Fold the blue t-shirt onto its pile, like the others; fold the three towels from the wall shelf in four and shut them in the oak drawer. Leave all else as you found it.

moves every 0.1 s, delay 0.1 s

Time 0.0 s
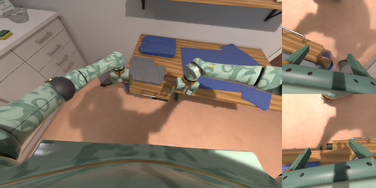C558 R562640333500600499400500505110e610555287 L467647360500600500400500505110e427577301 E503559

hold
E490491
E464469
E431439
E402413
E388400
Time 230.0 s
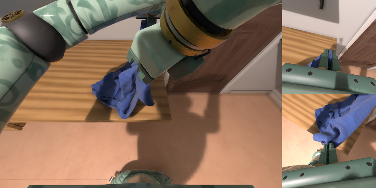C554 R502541293467588535573500568004e589506293 L509540384500552586600500500007e447527304 E500554

R506454494503496503500 L499453498506500500500
R504471496 L500471499504500500500
R501490498
R499499500500499500500
hold
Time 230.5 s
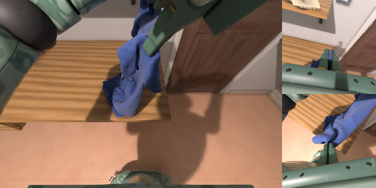C554 R504525291463585536570500572004e592499287 L509525384500546589600500500007e447519303 E500554

hold
hold
hold
hold
L499499499
hold
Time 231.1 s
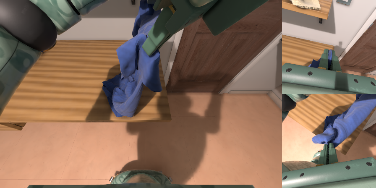C554 R504526291462585536569500572004e592499287 L509525384500546589600500500007e447519303 E500554

hold
hold
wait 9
R500499499
R500496498e500496498 L500495499e500493498
R500490498501500500500e501491495 L500489498e501488495
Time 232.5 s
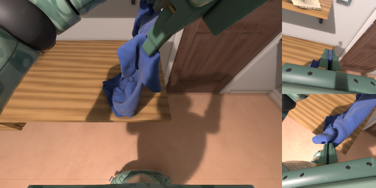C554 R504526291462585536569500572004e592499287 L509525384500546589600500500007e447520303 E500554

R500484497e501486493 L500483497501500500500e502484493
R500481497e501482492 L500479497e503481492
R500477498e501480491 L500476499e505478491
R500476499e501480491 L500476499e505479491
R500479499e501481492 L500478499e505481492
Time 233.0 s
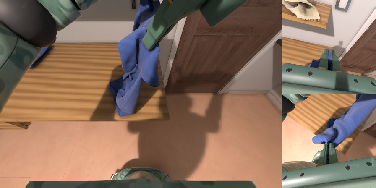C554 R504524295462585537569499572004e593498287 L509523387500545589600500500007e449518303 E500554

R500481499e501482493 L500479499e504481492
R500480499e501482493 L500480499501500500500e504480492
R500480499e501482493 L500481499e504481492
R500480499e501481493 L500480499e505480492
R500479499e501480492 L500478500e506479491
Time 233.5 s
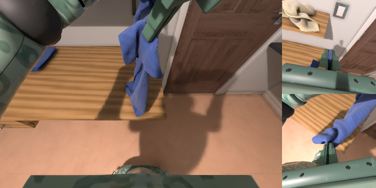C554 R504524300462585537569500572004e593499289 L509522392500544590600500500007e451517304 E500554

R500481499e501482493 L500481499e506481492
R500481499e501482494 L500481499e505481492
R500478500e501480493 L500478500e506478491
R500478499e501480493 L500479500e507479492
R500481499e501482494 L500481499e506481493
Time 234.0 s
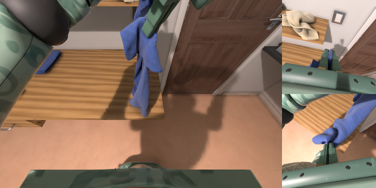C554 R504524305462585537569500572004e593499290 L509522397500545590600500500007e455517304 E500554

R500482500e501483495 L499482500e505482493
R500480500e501481494 L499480500e507480492
R500479499e500480494 L500479499e508480492
R500480498e500480495 L500480499e508480492
R500478499e500479495 L500479500e509479492
